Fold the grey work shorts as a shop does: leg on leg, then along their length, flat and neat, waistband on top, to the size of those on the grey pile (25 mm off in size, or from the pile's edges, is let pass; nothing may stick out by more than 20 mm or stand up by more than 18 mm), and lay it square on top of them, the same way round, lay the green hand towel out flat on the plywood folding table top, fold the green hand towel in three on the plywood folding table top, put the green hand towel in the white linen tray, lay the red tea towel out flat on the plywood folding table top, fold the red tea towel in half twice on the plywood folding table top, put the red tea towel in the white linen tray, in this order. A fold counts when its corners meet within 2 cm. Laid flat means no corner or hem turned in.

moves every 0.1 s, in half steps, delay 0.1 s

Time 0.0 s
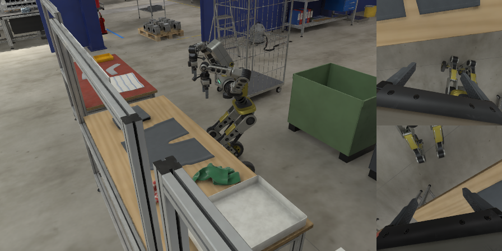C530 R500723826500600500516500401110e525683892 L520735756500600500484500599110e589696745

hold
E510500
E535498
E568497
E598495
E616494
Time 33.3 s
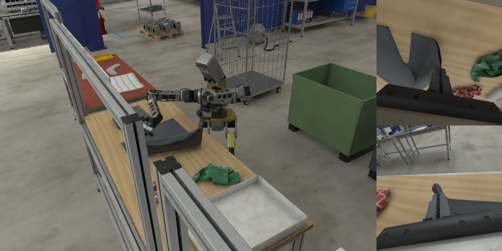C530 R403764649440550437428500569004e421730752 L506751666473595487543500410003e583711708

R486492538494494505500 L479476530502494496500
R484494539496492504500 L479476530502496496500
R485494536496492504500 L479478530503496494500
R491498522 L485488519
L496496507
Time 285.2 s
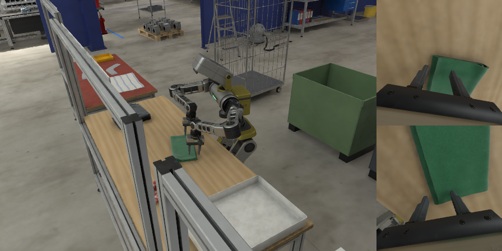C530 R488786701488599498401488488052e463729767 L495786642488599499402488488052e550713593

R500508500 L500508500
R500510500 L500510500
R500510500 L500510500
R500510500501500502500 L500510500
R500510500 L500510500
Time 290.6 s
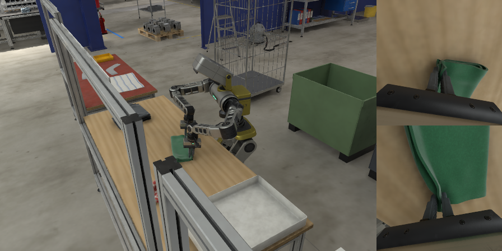C530 R482790700488599499402488488012e463730768 L490790642488599499402488487008e545714594

R484450500 L482450498
R480452497500500502500 L480452497
R476454496 L477454494500500502500
R474456496499500504500 L471456493499500504500
R472458495 L469458492499500504500
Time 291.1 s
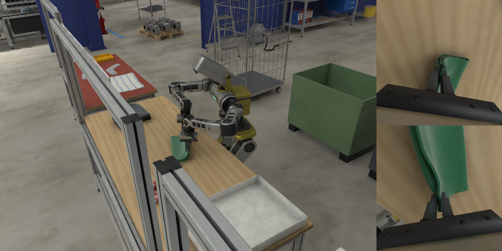C530 R478779700488599499402487488012e462723769 L485778641488599499402488487008e545710594

R470460495501500504500 L469460492e488478507
R468460494 L468460494499500504500
R470458497499500504500 L470458497
R469458501499500504500 L473458501499498504500
R470458505499500506500 L476458506499498506500
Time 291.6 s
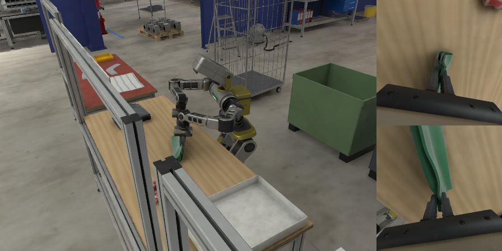C530 R469766698484599498402484488012e462717770 L476766639485599499402485488008e542705596

R473458510500498506500 L481458512499496506500
R471458516500496506500 L481458518499496506500
R470462519499496506500 L482460522499496506500
R470464521499496506500 L482464524499496506500
R469464523499496506500 L479466528500494506500e481472518
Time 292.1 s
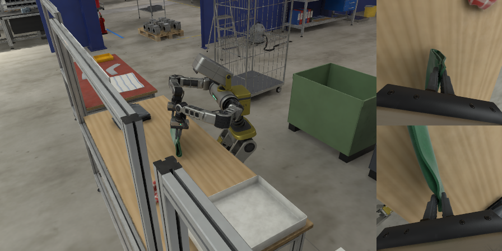C530 R461754701480598497403479486012e463711774 L470754643480598497403480485007e537700599

R470466528499496506500 L478468530500494506500
R470470530501496504500 L480468532
R469470532501496504500 L480470532499496504500
R471472532499496506500 L477472533499496506500
R473474534499496506500 L477472535499496506500
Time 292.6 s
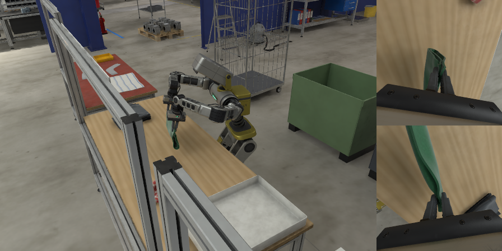C530 R453745709476597495405475482012e464707782 L465745651476597495405476481007e531693605

R472474536499496504500 L479474536499496504500
R472474538499496504500 L479476536499496504500
R474476539501498504500 L479476536500498506500
R474478539501498504500 L479476536500498506500
R477480535499498504500 L481480534499496504500
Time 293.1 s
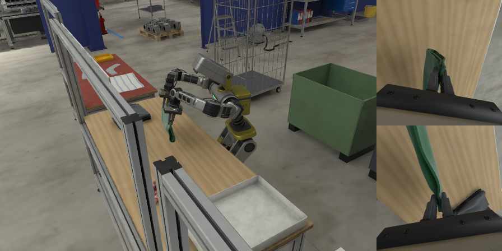C530 R445738719472596494407471479012e466706792 L458738661472596494407471478007e524688612

R486488523499498504500 L488488524
hold
hold
hold
hold
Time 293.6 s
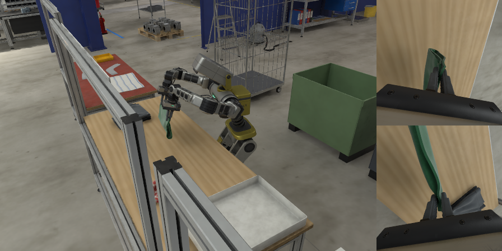C530 R442735724470595493408469478012e467706796 L456735666471595493408470477007e520686616

hold
hold
hold
hold
B500500502
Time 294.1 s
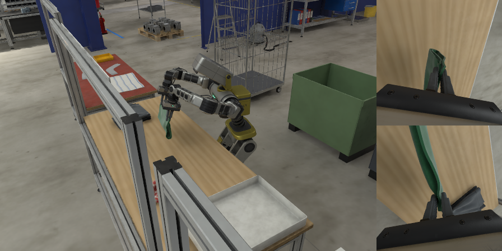C530 R442735724470595493407469478012e467706796 L456735666471595493408470477007e520686616

B499500507
B497500513
B496500520
B495500526
L501500498 B493500531
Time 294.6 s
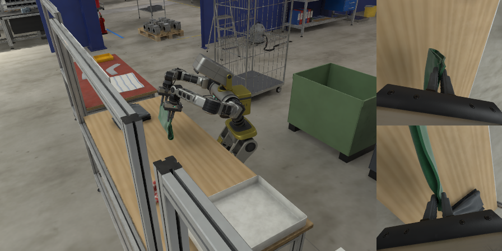C530 R443735720470595492408469475012e466706793 L459735662471595492408470473007e525686615

B492500536
B492500541
L501500498 B491499547
R498500499 B489499552
L503500499500498500500 B488499556
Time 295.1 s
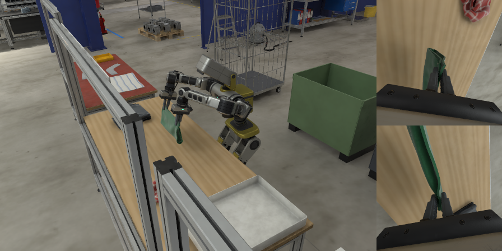C530 R448735706471595488412469463012e460706779 L471735651472595488413470462007e546686612

B488500560
R501500498 B487499565
B486499569
B486499572
B485499574
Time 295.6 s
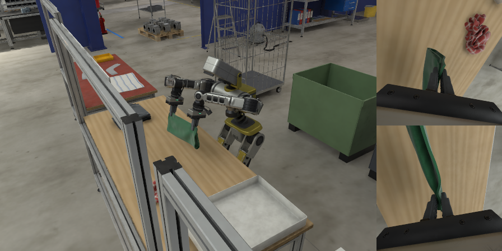C530 R463735679476595481425469442011e457706755 L500735632476595481426470440007e580686614

B484499577
R501500501500498500500 B484499579
B484499581
B484499582
B483499583
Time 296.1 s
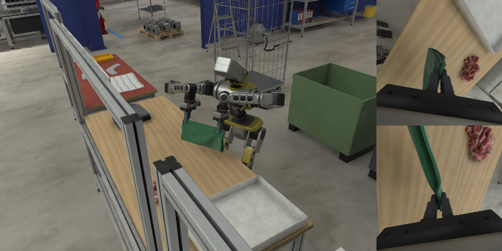C530 R489735655483595475446469421011e460706726 L538735621483595475447470421007e619686627

R500498500 B483498583
B483498583
R498500501500500500500 L500498500 B483499583
B484499582
B484499581
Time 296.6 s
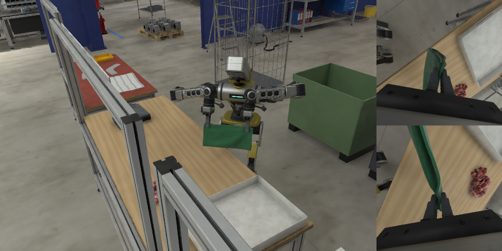C530 R523735639492595471474469408011e473706697 L580735623492595471475470408007e655686654

B484499579
B484499577
B485499574
B486499571
B486499568
